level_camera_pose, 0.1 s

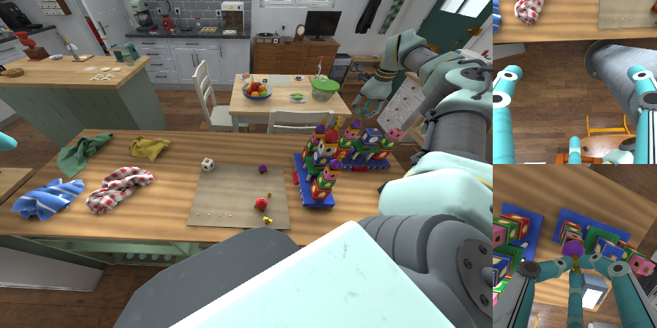R 482 385 603, 8 99 7, 98 -6 -20, 8, tips 0 -10 144, 11 7 145, -11 7 145. L -385 139 120, 0 100 0, 90 0 44, 142, tips 0 82 147, 71 -41 147, -71 -41 147. Base. Head -26 49. Camera 671, 0 76 65, 100 0 0
R620596401508599507598494480008t500500500i500500500m500500500 L404535280500600500590500544142t500500500i500500500m500500500 B500500500 E500500

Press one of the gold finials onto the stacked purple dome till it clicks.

R621599401508599507598494480047t500534473i457475447m542477450 E501500
